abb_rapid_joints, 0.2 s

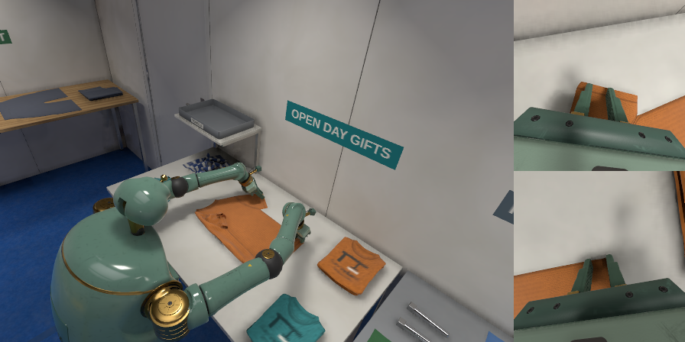R joints 109 12 -96 44 -120 82 9, 773 -143 17, 34 1 -94, 5 -100 0, 26. L joints 96 17 -65 39 90 -66 -171, 830 181 26, 55 -28 -78, -45 -89 1, 26. Torso joints 155. Base. Camera -9 -687 997, 56 61 -56, 76 -65 5
T_ROB_R: MoveAbsJ [108.6,11.6,-95.8,44.2,-119.7,81.8,8.8], vmax, fine, tool0;
T_ROB_R: g_MoveTo 25.9;
T_ROB_L: MoveAbsJ [96.3,17.1,-65.0,39.5,90.3,-66.0,-171.2], vmax, fine, tool0;
T_ROB_L: g_MoveTo 25.9;
Set_torso [154.9];
Set_base [0.0,0.0,0.0];

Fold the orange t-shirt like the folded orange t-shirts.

T_ROB_R: MoveAbsJ [108.4,11.2,-95.9,44.1,-119.8,81.6,9.1], vmax, fine, tool0;
T_ROB_R: g_MoveTo 23.3;
T_ROB_L: MoveAbsJ [96.3,17.0,-64.8,39.0,90.5,-66.0,-171.7], vmax, fine, tool0;
T_ROB_L: g_MoveTo 23.6;
